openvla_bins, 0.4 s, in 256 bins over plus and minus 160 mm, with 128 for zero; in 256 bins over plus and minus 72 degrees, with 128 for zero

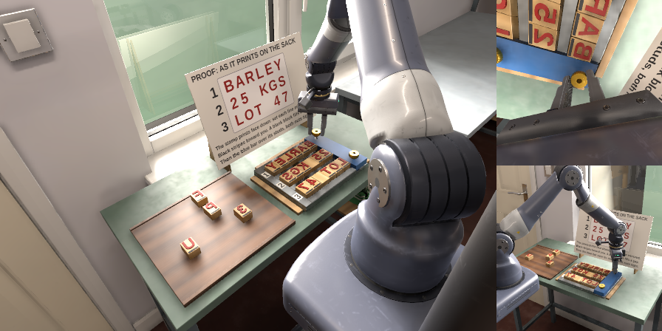R 211 -108 996, 8 77 63, -95 -13 28, 26. Base. Camera 621, -8 -78 -63

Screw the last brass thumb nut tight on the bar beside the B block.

129 128 131 128 128 128 34 128 128 128
